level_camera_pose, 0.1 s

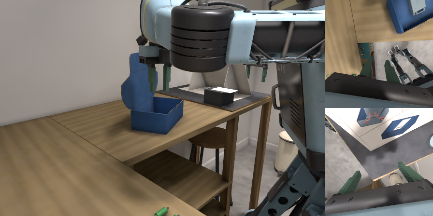R 553 250 1406, 0 100 0, -47 -1 88, 106. L -9 152 695, -2 100 0, 87 2 49, 34. Base. Camera 359, 0 30 96, 100 0 0
R638563601500600500453499588106 L498538424498600500587502549034 B500500500

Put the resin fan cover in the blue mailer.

R638563602500600500453500588106 B486468529
